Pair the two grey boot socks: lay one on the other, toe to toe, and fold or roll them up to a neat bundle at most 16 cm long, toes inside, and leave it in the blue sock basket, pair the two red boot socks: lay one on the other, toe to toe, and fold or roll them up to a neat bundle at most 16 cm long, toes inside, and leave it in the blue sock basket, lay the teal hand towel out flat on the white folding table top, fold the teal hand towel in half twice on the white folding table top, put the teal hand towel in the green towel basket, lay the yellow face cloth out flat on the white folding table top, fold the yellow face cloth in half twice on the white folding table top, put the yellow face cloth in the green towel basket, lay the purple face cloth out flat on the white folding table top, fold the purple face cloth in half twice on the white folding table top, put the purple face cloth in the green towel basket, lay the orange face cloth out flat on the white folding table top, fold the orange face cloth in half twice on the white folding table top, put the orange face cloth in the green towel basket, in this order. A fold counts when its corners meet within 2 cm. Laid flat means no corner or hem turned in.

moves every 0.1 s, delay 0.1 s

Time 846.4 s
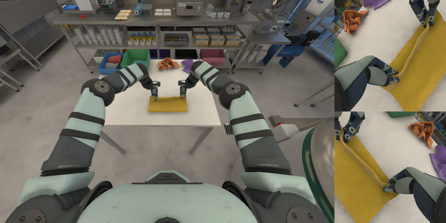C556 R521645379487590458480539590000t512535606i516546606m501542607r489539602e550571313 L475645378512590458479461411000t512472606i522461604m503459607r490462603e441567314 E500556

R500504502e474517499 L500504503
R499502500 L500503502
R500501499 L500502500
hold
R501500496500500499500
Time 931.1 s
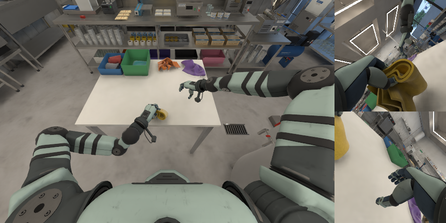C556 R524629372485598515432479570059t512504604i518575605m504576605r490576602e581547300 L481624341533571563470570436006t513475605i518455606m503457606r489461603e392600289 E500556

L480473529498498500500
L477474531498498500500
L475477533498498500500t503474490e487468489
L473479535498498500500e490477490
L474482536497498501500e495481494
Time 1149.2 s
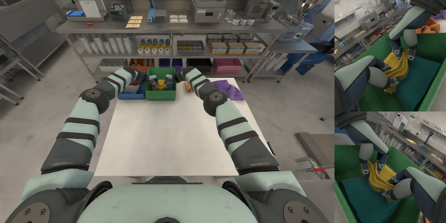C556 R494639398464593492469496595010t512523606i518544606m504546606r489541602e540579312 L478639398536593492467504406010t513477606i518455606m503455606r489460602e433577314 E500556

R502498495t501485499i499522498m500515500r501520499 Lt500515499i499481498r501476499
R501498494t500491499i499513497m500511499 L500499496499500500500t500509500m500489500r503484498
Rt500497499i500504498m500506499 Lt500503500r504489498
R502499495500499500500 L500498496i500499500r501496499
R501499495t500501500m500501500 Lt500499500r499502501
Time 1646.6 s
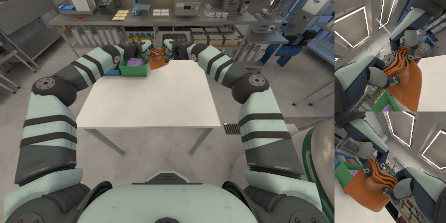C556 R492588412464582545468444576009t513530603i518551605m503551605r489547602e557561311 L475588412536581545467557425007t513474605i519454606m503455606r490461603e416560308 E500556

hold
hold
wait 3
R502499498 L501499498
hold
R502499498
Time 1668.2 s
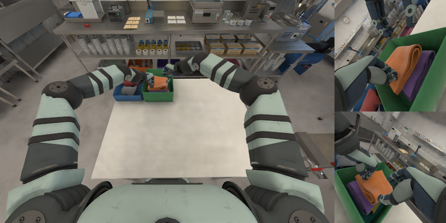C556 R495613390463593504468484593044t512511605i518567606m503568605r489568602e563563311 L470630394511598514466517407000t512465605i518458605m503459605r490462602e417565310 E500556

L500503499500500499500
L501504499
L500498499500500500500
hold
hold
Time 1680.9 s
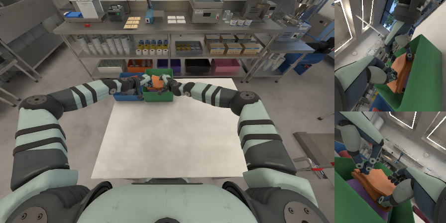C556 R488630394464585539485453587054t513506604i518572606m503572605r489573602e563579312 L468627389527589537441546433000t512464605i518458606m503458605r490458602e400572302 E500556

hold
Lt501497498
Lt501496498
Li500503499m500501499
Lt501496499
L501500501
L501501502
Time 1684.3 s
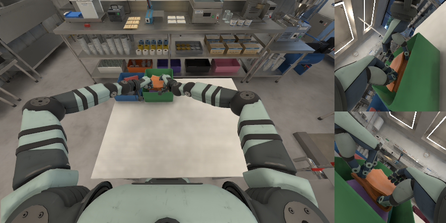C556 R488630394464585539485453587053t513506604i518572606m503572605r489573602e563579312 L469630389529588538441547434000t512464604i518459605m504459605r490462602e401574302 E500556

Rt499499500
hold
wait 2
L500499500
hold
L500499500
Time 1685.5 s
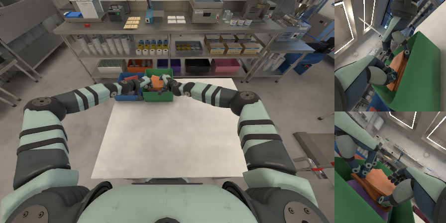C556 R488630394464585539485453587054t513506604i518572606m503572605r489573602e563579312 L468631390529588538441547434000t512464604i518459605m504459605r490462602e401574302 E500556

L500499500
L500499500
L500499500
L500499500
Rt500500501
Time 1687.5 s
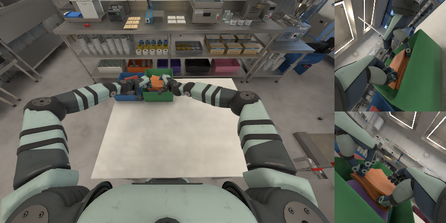C556 R488630394464585539485453587054t513506604i518572606m503572605r489573602e563579312 L466631391529588538441547434000t512464604i518459605m504459605r490462602e401574302 E500556

Rt499499500 L500500499
hold
L500499499
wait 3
L500498498
L500496498
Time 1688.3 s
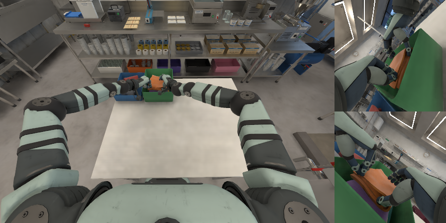C556 R488630394464585539485453587054t513506604i518572606m503572605r489573602e563579312 L466631391529588538441547434000t512464604i518459605m504459605r490462602e401574302 E500556

L501496498
L502496498
L503497497
Rt499500500 L505497498
Rt500501500 L507498498
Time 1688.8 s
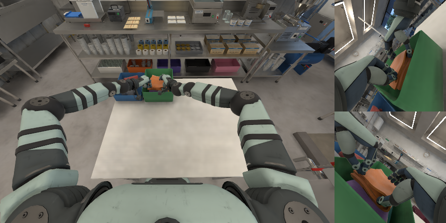C556 R488630394464585539485453587054t512506604i518572606m503572605r489573602e563579312 L467629390529588538441547434000t512464604i518459605m504459605r490462602e401573302 E500556

L508498498
L507498498
L506498498i499503499m500501499r500496500
L505498498t501495499i499502499
Rt500499500
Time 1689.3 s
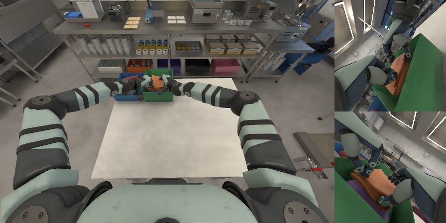C556 R488630394464585539485453587054t513506604i518572606m503572605r489573602e563579312 L470629390529588538441547434000t512464604i518458605m504459605r490460602e402573303 E500556

hold
Lt501496499i501500500m500501500
Lt501497499
hold
Lt501498499i500499500
Lm500500499
Rt499500500
Lt501496499m500501500
Li500499500m500501500
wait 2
Rt500500501
hold
Lt501497498
Rt500500499
Rt500500499
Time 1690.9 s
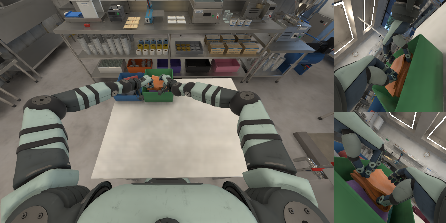C556 R488630394464585539485453587054t512506605i518572606m503572605r489573602e563579312 L470629390529588538441547434000t511466604i518460605m504458605r490458602e402573303 E500556

Lt501496499
hold
L500500499i501499500
L500501499
L501502499
L501502499t501495498i500502499m500503499r500504500
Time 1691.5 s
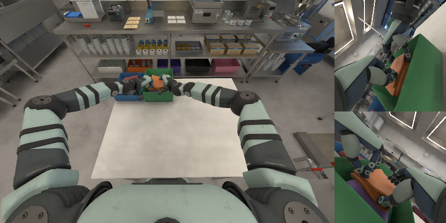C556 R488630394464585539485453587054t513506604i518572606m503572605r489573602e563579312 L470629390529588538441547434000t511466604i519460605m504459605r490458602e402573303 E500556

Lt501494498
L500501498i499502499
L500502499
L500501500t502493498
L500500501i499502499
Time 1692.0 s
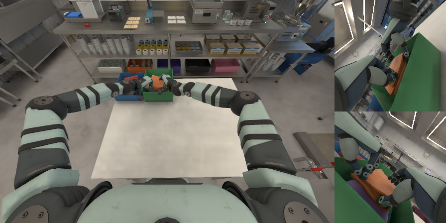C556 R488630394464585539485453587054t513506604i518572606m503572605r489573602e563579312 L470631390529588538441547434000t511466604i518461604m503459605r490462602e402574303 E500556

L499499501
L499499501
L499499501
hold
L499499500t503492498
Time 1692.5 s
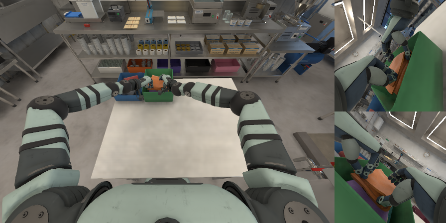C556 R488630394464585539485453587054t513506604i518572606m503572605r489573602e563579312 L469631391529588538441547434000t511466604i517461604m503460605r490462602e403574303 E500556

L499499500
L499499500
L499499500
L499499501
hold
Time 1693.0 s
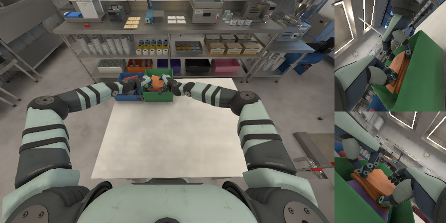C556 R488630394464585539485453587054t513506604i518572606m503572605r489573602e563579312 L469630391529588538441547434000t511466604i517461604m503459605r490462602e403574303 E500556

L500500500
L500500500
hold
Rt500499501
hold
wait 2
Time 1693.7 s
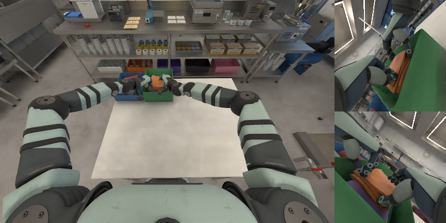C556 R488630394464585539485453587054t513506605i518572606m503572605r489573602e563579312 L468631392529588538441547434000t511466604i517461604m503459605r490462602e403574303 E500556

R501498498
R501496497
R501495496t499500499
R501495496
R502496497
R502496497
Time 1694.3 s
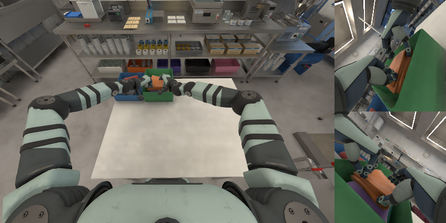C556 R488628393464585539485453587054t513506605i518572606m503572605r489573602e564578311 L468631392529588538441547434000t511466604i517461604m503459605r490462602e403574303 E500556

R501494496501500500500 L500498498
R501493496
R502493497 L501497498
R502493497
R502493497 L501497499
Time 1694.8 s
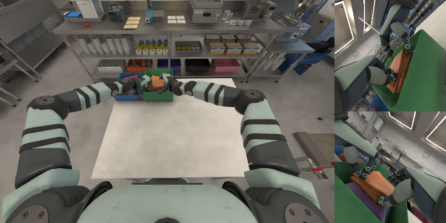C556 R489626392464584540485453587054t512506604i518572606m503572605r489573602e566576311 L468630392529588538441547434000t511466604i517461604m503459605r490462602e403574303 E500556

R502493497 L500497499
R502492498499500500500 L500495498
R502491498498500499500 L501494498
R502491499498500499500 L501493498
R502492499498499499500 L501493498
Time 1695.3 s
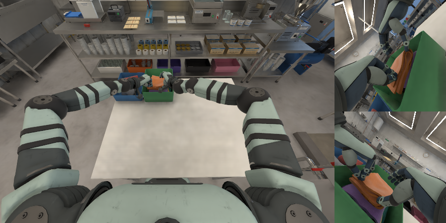C556 R489622391464585539485454587054t512506604i518572606m503572605r489573602e567573311 L468628392529588538441547434000t511465604i517461604m503459605r490462602e402573303 E500556

R502492499497499500500 L501493498
R502492499497499500500 L501493498499500500500
R503493500497499499500 L499491498496498501500
R503493500496498498500 L498489498494497501500t502496499i500499500m500500499r500496500
R503493500495497498500 L498488499492497501500
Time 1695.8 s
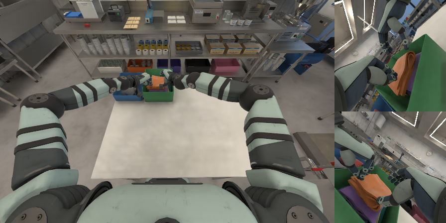C556 R490619391465587534483458589054t512506604i518572606m503572605r489573602e567570311 L468625391528589536442545432000t511465604i517461604m503459605r490462602e402570303 E500556

R503493500494497499500 L497489499491497501500e505492502
R503494500494497499500 L496488499491496501500
R504494500494497499500 L496490498491496501500
R504493500495498498500 L497489499492496501500i501499500
R503493500495498498500 L498489499492497501500
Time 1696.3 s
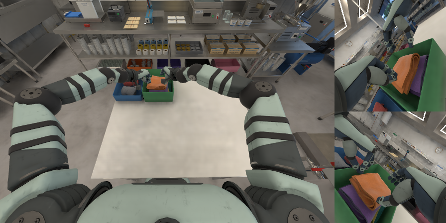C556 R492616392465591523478468592054t512506604i518572606m503572605r489573602e565567311 L466620391525594523446533423000t511466604i517460605m503458605r490458602e404564303 E500556

L499492499m500501500
R501498499499499500500 L499497499498499500500t501497499i500498500
hold
Lt501498499
hold
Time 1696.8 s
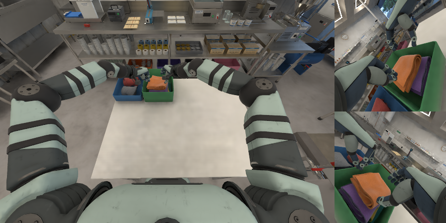C556 R492614392466592518475473593054t512506604i518572606m503572605r489573602e564565311 L465617390524596517448527419000t511466604i518460605m503458605r490458602e406562304 E500556

Lt501497499
L501499498i501499500
Lt501496498
L501499499t501496498
Lt501496499
Lt501496499
hold
R502498498t500497500i500504500m500504500r500504500 L500498498t501501500i500495501m500497500r499496501
R504496497t500493500i500507500m500507500r500507500 L499495497t500519503i502479504m499479504r499481504
R507492494501500499500t500490500i500510500m500510500r500510500 L497491494501499500500t500540501i503458502m499465503r498461502
R510487491501499498500t501489500i500508500m500511500r500510500 L496486491502499500500t501543498i502458500m500458499r500462500
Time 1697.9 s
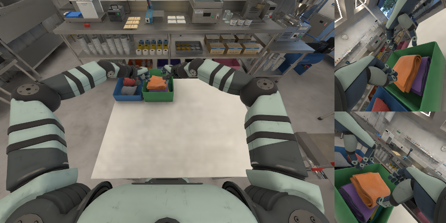C556 R493614391466592518475473593060t512503604i518576606m503576605r489576602e565564311 L465617390524596517448527419001t511469605i519457606m503453606r489453604e405561303 E500556

R513483489501499498500t501490499i500509499m500511500r500510500 L494482489502499500500i499471497m501471497r502473497
R515481487502498498500i500507499e517493494 L492481487502498500500i497483496m501484497r502486497
R516483485502498497500t500497499r500504500 L492483486502498500500m501494498r501493498
R517488484502498497500 L493487485502499500500i499494498
R517491483502499497500 L493490484502499500500t501500500
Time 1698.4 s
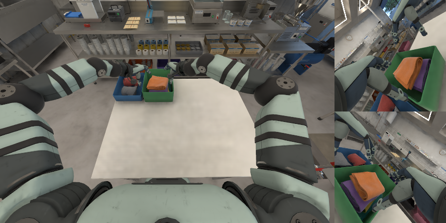C556 R499606386469593520472471591081t513490604i518588605m503589605r489589602e573560307 L462609385524595521451530418081t512511603i518413605m503411606r490412603e399557298 E500556

R517494483501499498500 L492492484i499499500
R517495482501498498500 L493493483501500501500
R517496482502498498500 L493494482501500501500e488501489
R517495481 L494494482501499501500e488503489
R517496480502499499500 L494494482501499501500e489501489
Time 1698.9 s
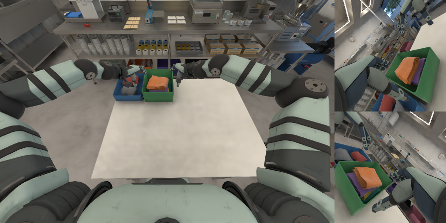C556 R508603378473594522468469590081t513490603i518587605m503590605r489590602e584557302 L458605377523594524451532419081t513511603i517411604m504411605r489410602e391556291 E500556

R518495480502498498500 L494493481
R518496480502498498500 L494494480501500500500
R517496480501498498500 L494495480502500500500
R517497479502498498500 L495495480
R517496478e519504484 L495496479501500501500
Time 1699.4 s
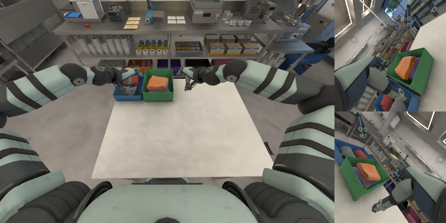C556 R517601368475594525464467588081t513490603i518588605m503590605r489590603e595556294 L454602368522594526452534419081t513511603i517411604m504411605r489410602e384556284 E500556

R518497478502499499500 L495496478501499501500
R518497478502498498500 L495496477
R518498477502498498500 L495496477501500501500
R518498476501499498500 L495497476501500501500
R518498475502499498500 L496497476
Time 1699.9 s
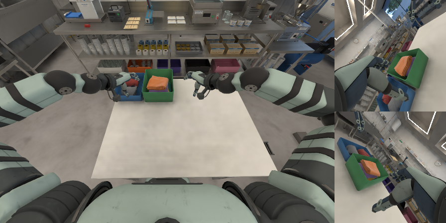C556 R526600356477593528461465585081t513490603i518588605m503590605r489590603e605558284 L451600357520594528452535419081t513511603i517411604m504411605r489410602e379557276 E500556

R518498475502498498500 L497498475501500500500
R518498475502498498500 L497498475502500500500
R518498474 L496498474502499501500
R518499473502498498500 L496498473
R517499474 L497498475
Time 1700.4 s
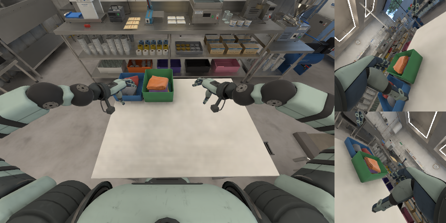C556 R536599344480593531458464583081t513490603i518588605m503590605r489590603e614560270 L449599344520593531453537420081t513511603i517411604m504411605r489410602e373560266 E500556

R515499476501499499500 L498499477501500500500
R512499481501499499500 L499500481
R507500487501499499500 L499500487
R504500493 L499499493500500501500
hold
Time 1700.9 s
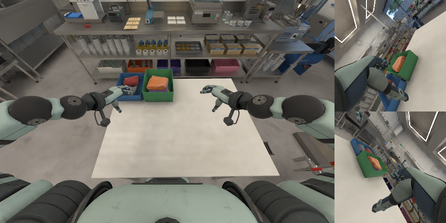C556 R543599333481593533455462581081t513490603i518588605m503590605r489590603e619565258 L448599334519593532453538420081t513511603i517411604m504411605r489410602e370563259 E500556

hold
hold
hold
hold
hold
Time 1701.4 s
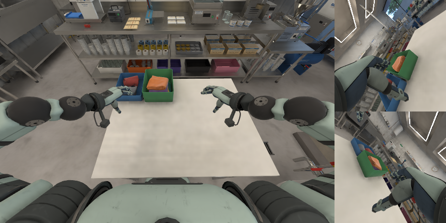C556 R543599333481593532455462581081t513490603i518588605m503590605r489590603e619565257 L448599333519593532452537420081t513511603i517411604m504411605r489410602e370563259 E500556

hold
hold
hold
hold
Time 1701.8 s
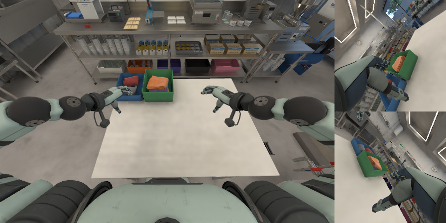C556 R543599333481593532455462581081t513490603i518588605m503590605r489590603e619565257 L448599333519593532452537420081t513511603i517411604m504411605r489410602e370563259 E500556

hold
hold
hold
hold
hold
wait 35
done
